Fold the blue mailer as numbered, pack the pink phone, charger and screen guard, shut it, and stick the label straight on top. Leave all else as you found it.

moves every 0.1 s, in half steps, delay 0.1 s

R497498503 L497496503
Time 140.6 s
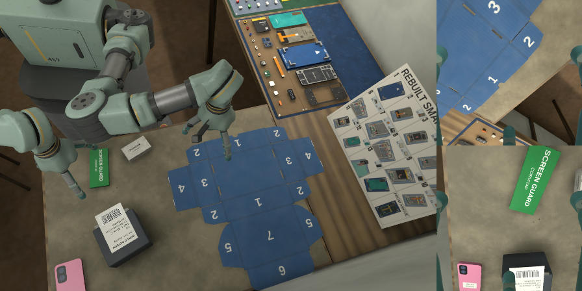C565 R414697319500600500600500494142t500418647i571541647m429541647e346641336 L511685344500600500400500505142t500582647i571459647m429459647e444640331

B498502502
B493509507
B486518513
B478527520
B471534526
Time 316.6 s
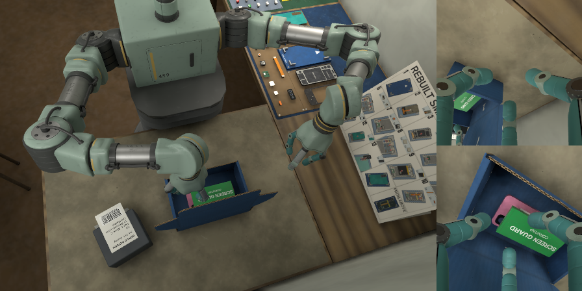C565 R492702309502600499595498531048t500468646i528516646m472516646e424646315 L571692327480595476597516480044t500530646i526485647m474485646e612652403

R377456487494430464500t500501500i499500500m501499500 L487470473471552512500
R390456485493422459500t500504499i495497499m505497499 L488470474471554512500
R403458481491420458500t500498501i502501501m498501501 L489470472472554511500
R414458471488420458500t500502500i497498500m503498500 L489470470474552512500
R431456457484420457500t500499501i502501501m498501501 L488472468474552512500
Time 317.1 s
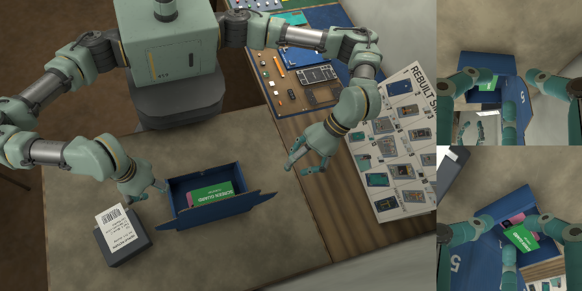C565 R467691304533594504557477579041t500471646i524514646m476514646e382652324 L567685320458585470576515437044t500530646i526485647m474485646e613656402

R450456444478422455500m498501501 L486472470474552512500
R470454430472424453500 L485474469471554512500
R487454420466428450500 L485474466471554512500
R500456413465432452500 L483478462474550512500
R514464412467440456500 L480482456478544510500
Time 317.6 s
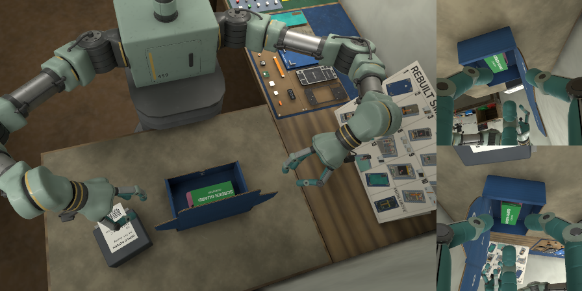C565 R461682291558581512502484599043t500471647i525514646m474515647e375657327 L564680313440575474547507412044t500530646i526485647m474485646e611658396

R535480425475456468500 L473492451485530505500
R549498442484476481500 L471502451492516503500
R540504468492490491500 L479506466
R520502488
L497498500
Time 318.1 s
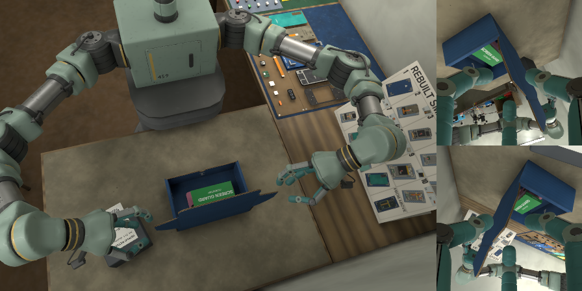C565 R468680277569571518475500597043t500471647i525515646m474515647e386659321 L559680303433571479530501405044t500530646i526485647m474485646e604658384

R500496506
hold
hold
hold
R502498501
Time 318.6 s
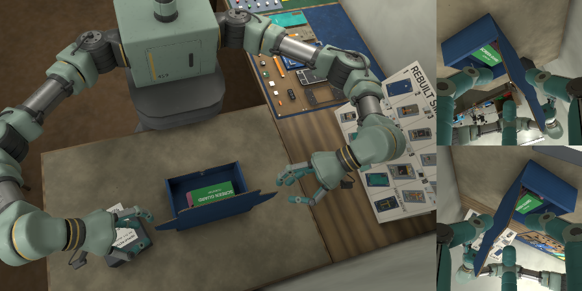C565 R468680277569570517476500597043t500471647i525515646m474515647e387660320 L559680303433571479531500405044t500530646i526485647m474485646e604658383

L500498503
hold
R500498503
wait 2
R513514509500494500500t500505500i496498500m505497500 L482514503500502500500t500496500i496503500m504502500
R530530515500488500500 L467530501500504500500
R543542518t500505500 L454542498i496503500
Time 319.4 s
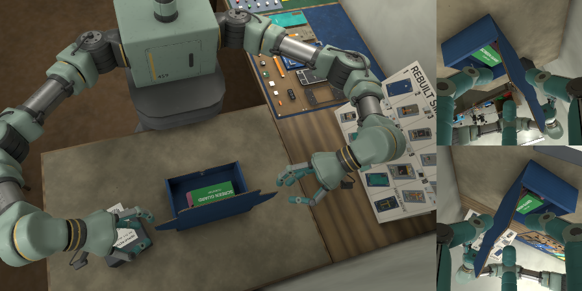C565 R470681277568571518474500597039t500473647i524514646m476514647e388661319 L558681303433571479530501405041t500528646i525486647m475486646e604660383

R544544516500494500500t500505500i496498500m505497500 L456542494t500496500i495502500m504502500
R531528513t500505500i497498500m505497500 L467530496i495502500m504502500
R513514509t500505500i497498500 Lt500496500i495502500
Rt500505500i496498500m505497500 Lt500496501i496503500m504502501
Rt500505500m505497500 L497496503i496503500m504502501
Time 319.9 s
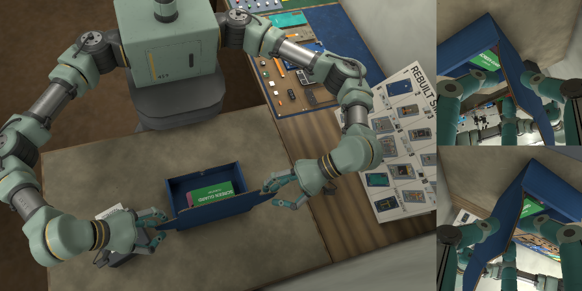C565 R477688280568571521470500595026t500480647i520511646m482510647e391664318 L551688302432571480529501404029t500523646i519489647m480489646e603663381

Rt500505500i496498500m505497500 Lt500496500i496503500m504502500
Rt500505500i496498500m505497500 Lt500495500i495503500m505503500
Rt500505500i496498500m505497499 Lt500494500i495503500m505503500
Rt500505500i496498500m505497499 Lt500495500i495503500m505503500
Rt500505500i496498500m505497499 Lt500495500i495503500m505503500
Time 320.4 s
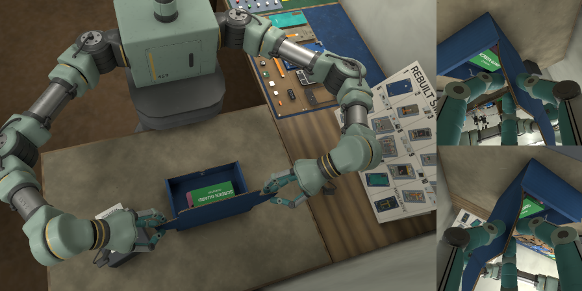C565 R477688280568571521470500595013t500487647i514509646m489507647e391664318 L551688302432571480529501404016t500517647i513493647m485492647e603663381

Rt500505500i496498500m501500500 Lt500495500i495503500m506503500
Rt500500499i496497500 Lt500495500i495503500m505503500
Rt500499499i496497500m499500499 Lt500500499i495503499m506503499
Ri496497500 Lt500498499i497502499m503502499
Ri495496500 Lt500489494i487508491m512507492
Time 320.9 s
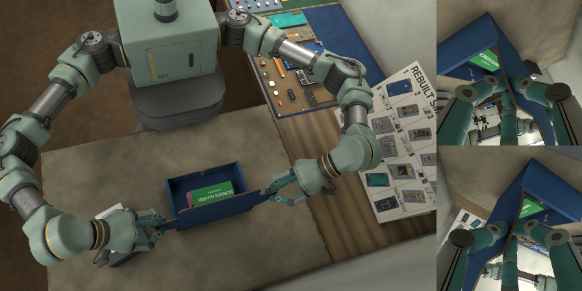C565 R477688280568571521470500595007t500489647i510506647m490507647e391664318 L551688302432571480529501404004t500512647i507496648m492495648e603663381

Ri495496499 Lt500479489i477513482m522513482
Rt500505498i494496496m505496497 Lt500475484i471517473m528517474
Rt500514493i483490487m516490490 Li472517475m527516476
Rt500522487i475485478m525485481
Rt500523485i474483476m526485479
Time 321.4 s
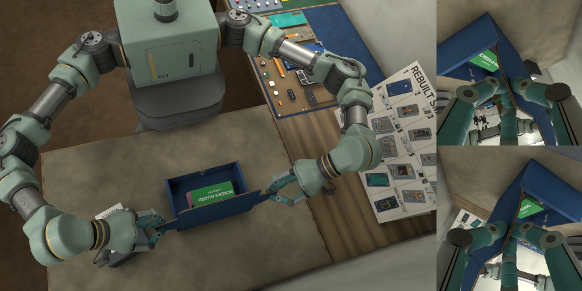C565 R477688280568571521470500595001t500489646i505504646m492505645e391664318 L551688302432571480529501404000t500509646i505497646m495497645e603664381

Rt500523485
R498496506500510500500e492496503 L498496506498490499500
R497496513499530502500t500522486i475484478 L495496512498472499500
R496496520499548502500i474484477 L493496518498454499500e531500550
R498494524500558500500 L490496521500444500500e531500553
R498496524500560500500 L487496521500442500500
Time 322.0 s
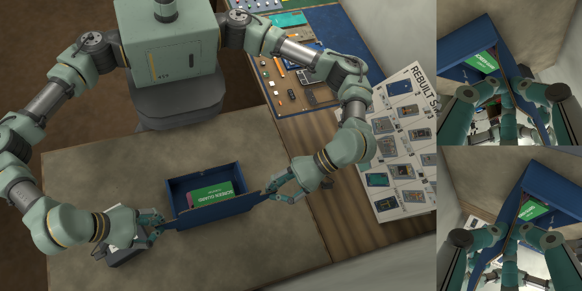C565 R477689281569571511484500599000t500491646i504504645m494504644e385664321 L550688302436571471542500409000t500509646i505497646m495496645e607664386

R500496524501560498500 L486496520499442502500
R504496527500560500500 L483496520499442502500
R505496531501560498500 L479496522499440502500
R508496533500560500500 L475496523500440500500
R513496534500560500500 L471496522500442500500
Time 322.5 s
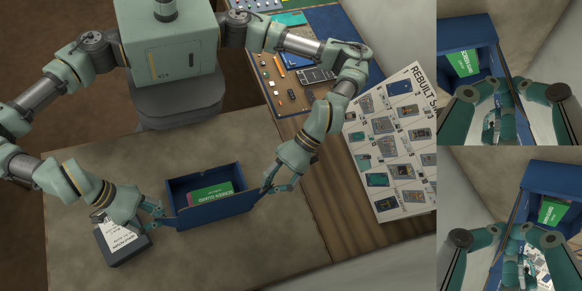C565 R477688285567571479529500596000t500490646i505503645m495505644e375663326 L548688306455571446577500436000t500510646i505497646m496496645e611662396

R519498537500560500500 L465498520500442500500
R526498538501560498500 L459498517500442503500
R534498537501560498500 L450498512499440502500
R547496535500560500500 L442496503500442500500
R558496528498558499500 L436496492500444500500e420440403
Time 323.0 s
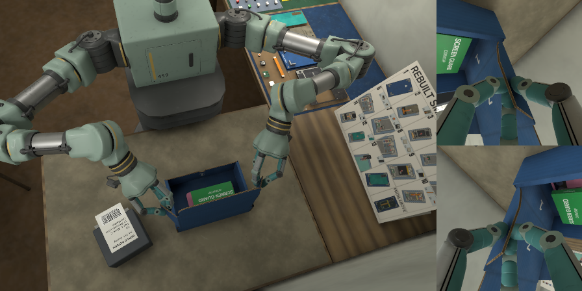C565 R481688292549571450572500570000t500491646i504504645m494504644e385654322 L540688310486571431598500480000t500510646i505497646m495497645e605654387

R565496519498552499500 L436496480500448500500
R556498511500540500500 L447498479500460500500
R536496507500524500500 L465496486500478500500t500477486i474518476
hold
R508496506500500500500i478479478
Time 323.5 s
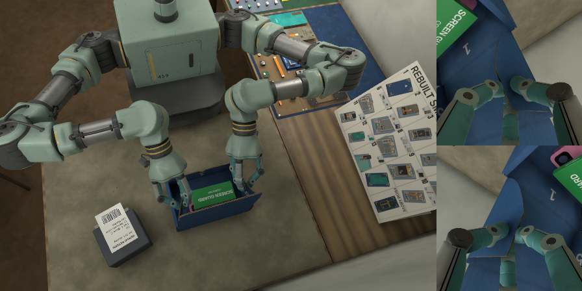C565 R491688294531571436590500544001t500490646i501508645m492502645e404647318 L531688306508571430599500511001t500510646i501493645m493499646e592645373

Ri478480478 Lm529513476
hold
R496498505500490500500t500512494i488489490m515493491 L500498506500510500500t500488494i487511490m516507490
R479498503500478500500t500499500i499500500m501500500 L515498516500522500500t500500499i499500500m501500500
R462498502502466501500t500498500i501501500m499501500e415534514 L531498522500534500500t500502500i501500500m499499500
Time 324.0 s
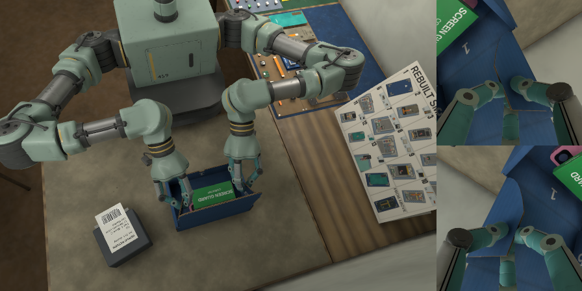C565 R491688295530570436590500543001t500490646i501508645m492502645e405646318 L531688306508571430599500511001t500510646i501492645m493499646e591645373

R451498495502458501500t500497500i502501500m498501500e398546521 L544498522502542501500t500503500i502499500m498499500
R451498487503456500500t500497500i503501499m497502499e400544528 L549498516502544501500t500503500i503499499m497498499
R454500479501456498500t500493500i510504500m494504500 L550500509502544501500t500508500i510497500m493495500
R458490488500462500500t500483500i518506501m487509501 L542490512500538500500t500518500i519494500m486490500
R459474505500476500500t500486500i518505501m488509501 L532474524500524500500t500523500i525491501m480486500
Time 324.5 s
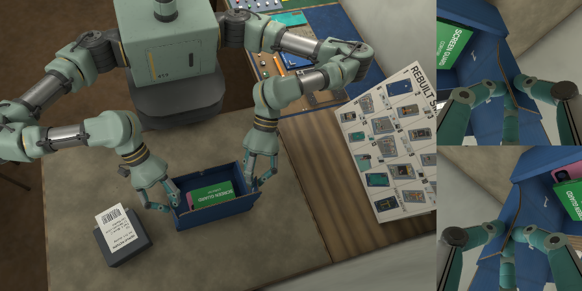C565 R482688293547571448574500567010t500485646i505510645m488504645e385654322 L539688310487571431598500482010t500516646i505490646m489496646e606654388

R461458522500486500500t500492500i513503501 L520458538500514500500i522492501m482488500
R460450529i507501500 L516450546500508500500t500509500
R468438525498492499500m498502500 L515458541m494496500
R483422517497490500500i502500500 L513472524
R502414504490476502500 L511488512
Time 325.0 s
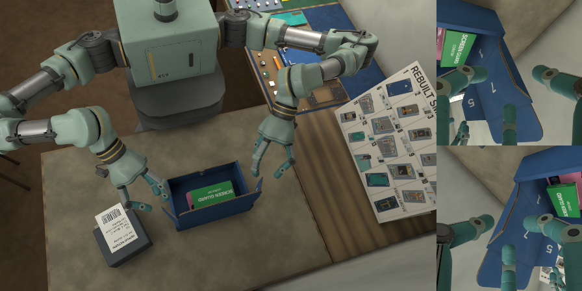C565 R474680296554571454565500576039t500472646i523514646m477513646e374654329 L544681317478571433595500469058t500538646i531481647m468482646e611654399

R518424492479456506500 L510496503
R527442484471438507500 L510496503
R529458478465428507500 L509496505
R529466478464426506500 L508494506
R529470478464426506500 L508494506
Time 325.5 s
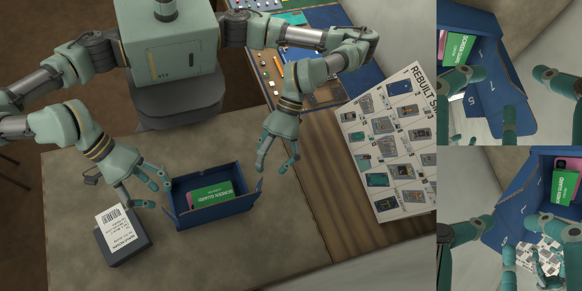C565 R478665295565567464535515593040t500472646i524514646m476514646e375651329 L547679318478571433595500469059t500538646i532481647m467482646e612654401

R532470478464426506500 L509494505
R532472478464426506500 L509496505
R534472479462424507500 L509496505
R534472479462424507500 L509494505
R534472479462426507500 L509494505
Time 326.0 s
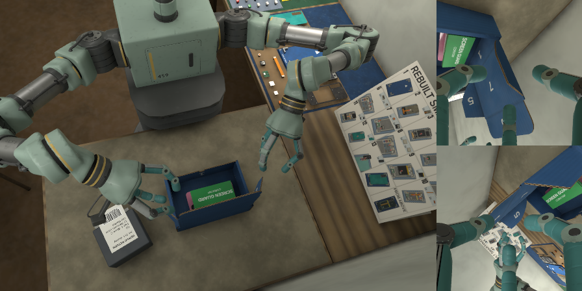C565 R485659290576564488480541589040t500472646i524514646m476514646e383652324 L549679319478571433595500469059t500538646i532481647m467482646e613654403

R535472477464426506500 L509494505
R541474480464426506500 L509494505
R550478485464426506500 L509494505
R565490495469440505500 L509494505
R577510508479460503500 L509496505
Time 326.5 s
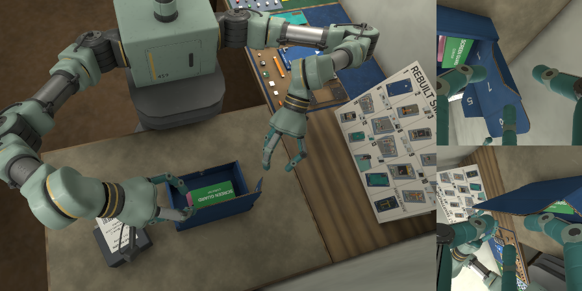C565 R494654285572568514436558550040t500472646i524514646m476514646e403646318 L551678320478571433595500469059t500538646i532481647m467482646e614654405

R569518514489480501500 L506496505
R542516512
R513504506
hold
hold
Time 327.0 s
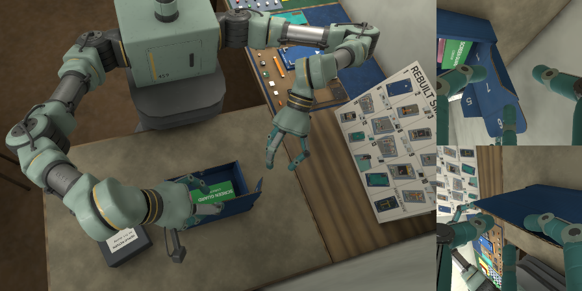C565 R506656287568571520427561532040t500472646i524514646m476514646e417644316 L553678320478571433595500469059t500538646i532481647m467482646e614655406

hold
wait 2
R496498502
hold
R495498503
hold
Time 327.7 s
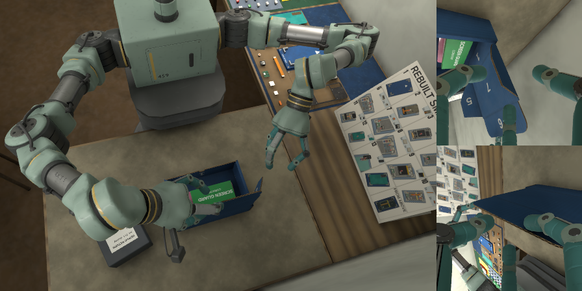C565 R506656287568571520427561532040t500472646i524514646m476514646e417644316 L553678320478571433595500469059t500538646i532481647m467482646e614655406

hold
hold
R513510500504498501500t500505500i496498500m504498500
R526524501507496504500
R539538504507496504500i496498500
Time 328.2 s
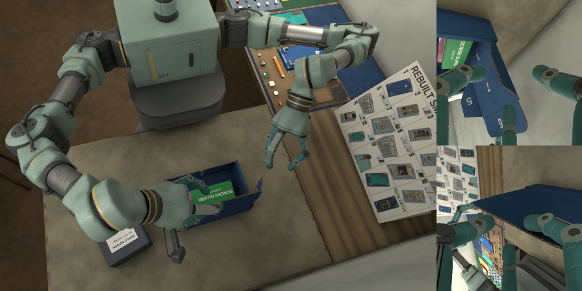C565 R507657287568570521427560532036t500474646i523514646m477513646e417644316 L552678320478571433595500469059t500538646i532481647m467482646e614655406

R538538511504498501500t500505500i496497500m504498500
R525526511t500505500m504498500
R511510509i496497500m504498500
Rt500505500i496498500m504498500
R497498503500500500500t500505500i496498500m504498500
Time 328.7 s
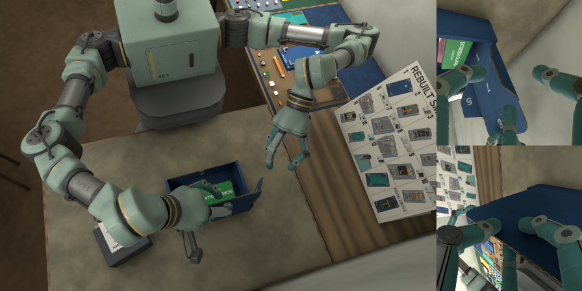C565 R513664288567571524426558533023t500481646i518510646m483510646e422648315 L553678320478571433595500469059t500538646i532481647m467482646e614655406

Ri496498500m504498500
Rt500505500i496498500m504497500
Rt500505500i496498500m504497500
Rt500505500i496497500m504497500
Rt500505500i496497500m504498500
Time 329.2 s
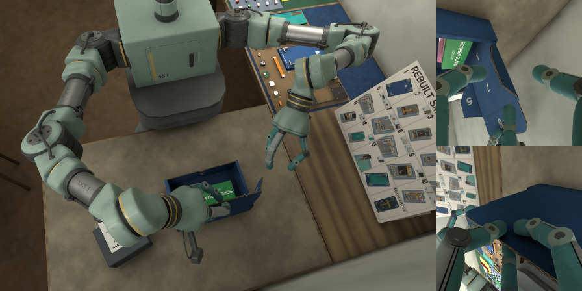C565 R513664288566571524426558533010t500489647i512507647m488507647e423648315 L553678320478571433595500469059t500538646i532481647m467482646e614655406

Rt500505500i496497500m504498500
Rt500500499i496498500m500500499
R497498503496500499500t500499500i495498500
R495498509480500493500i495497499m500500499
R493498515461500487500t500506498i494497496m508495497
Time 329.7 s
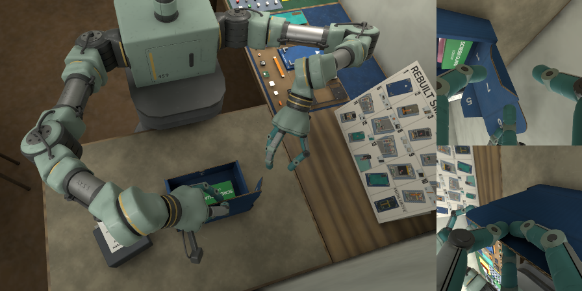C565 R513664288567571523426559532005t500490647i507504647m489506647e423648315 L553678320478571433595500469059t500538646i532481647m467482646e614655406

R490498521446500483500t500516492i483491488m519489489
R489498525442500482500t500524486i475486478m528484479 L496496502
R486502532442500482500t500524484i474485476m530484476
R483506541442500482500
R483512548440500481500i475485478m529484477
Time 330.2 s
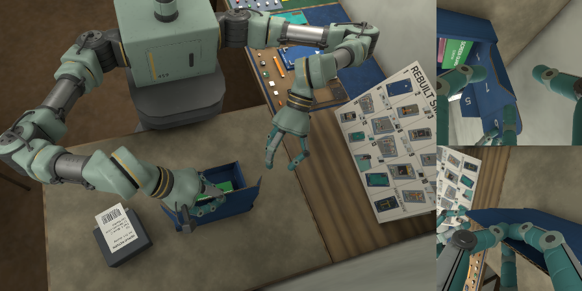C565 R512664292575566495434575505000t500493646i504503645m490504646e408651315 L553678320478571433595500469059t500538646i532481647m467482646e614655406

R481518550440500481500
R482532545442500482500
R486546538442500482500
R489562525443500483500
R494576513445498484500
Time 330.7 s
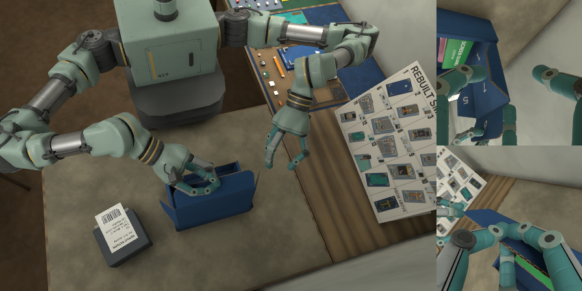C565 R509667301584545469446578468000t500492646i504501645m491502645e393658318 L552677321478571433595500469059t500538646i532481647m467482646e614655406

R498582499448500484500e483596499
R501576493454500487500
R502556494470500492500
R501534496i472491478m528484476
R500518494499502502500i471493479m526482476
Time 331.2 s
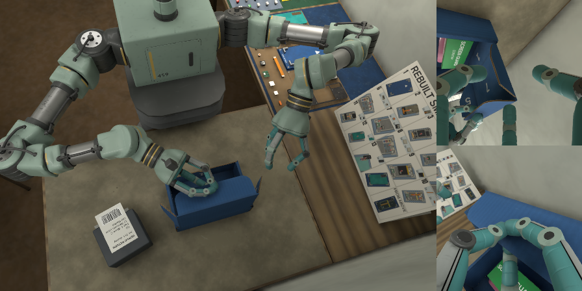C565 R509679302588522457455567442001t500492646i508496644m493506646e388676319 L552678320478571433595500469059t500538646i532481647m467482646e614654406

Rm525481476
hold
R498508496506502505500t500519489i479492486m520485484 Lt500504500i504498500m496497500
R497486500521502510500t500507497i492498496m507494495 Lt500508500i508496500m493495500
R496462505538502514500t500499500i501500500m499500500 Lt500507500
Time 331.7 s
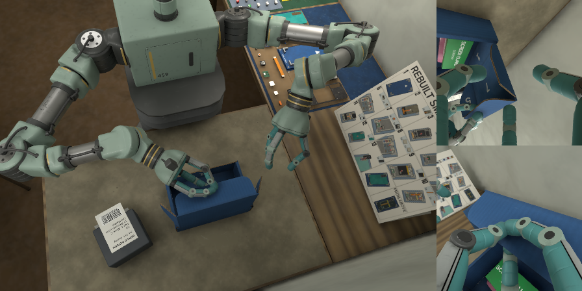C565 R509680302588522457455567442001t500491647i508496644m493506646e388677319 L552678320478571433595500469063t500540646i534480647m466481647e614655406

R496444502554502520500t500498500i502501500m498501500
R494438498557502520500t500498499i503501500m497502500 Lm498499500
R474440506541500514500t500497499i503502500m496503500
R450446518t500489499i509509501m489506500
R430454527t500481499i516515501m483509500
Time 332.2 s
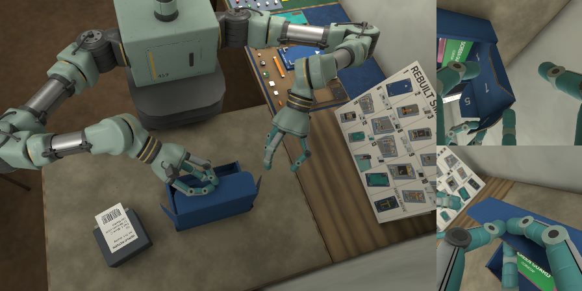C565 R507669302584544468446577467009t500487647i511499645m490508646e389659319 L553678320478571433595500469075t500546646i540477647m461477646e614654406

R427458524506502502500t500478500i522519502m477512501 L497494500498504499500
R435466499526508509500t500475500i523518501m477512500 L502486491498526496500
R447472470549516516500t500483500 L510478479499550492500
R456476450564522520500 L515472470501566490500
R462480443570526523500i504503500m496502500 L514470465499572489500
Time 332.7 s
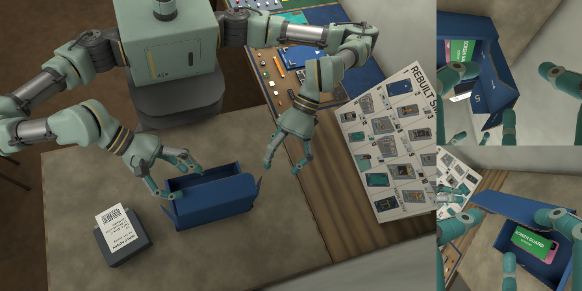C565 R492662302579555473440579486071t500456647i537521646m463522647e380653325 L553675318469572438588497452075t500546646i540477647m461477646e614655406

R463486445571526524500 L509468465498574490500
R465490449571526524500 L501468464496576489500
R469496450570524523500 L491470464498576487500
R476502451570524523500 L484474460498576487500
R482512450570526523500 L477478456498574487500
